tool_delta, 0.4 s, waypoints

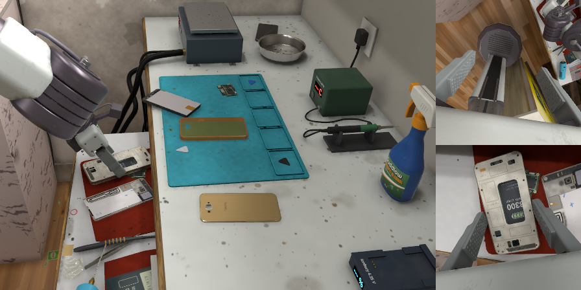R -208 655 793, 39 90 21, 49 -1 -87, 75. L -457 228 775, 0 100 0, 81 0 -59, 104. Camera 676, 3 60 80, 100 -5 0

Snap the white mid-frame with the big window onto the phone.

R499500504500500500495 L500500500500500500500
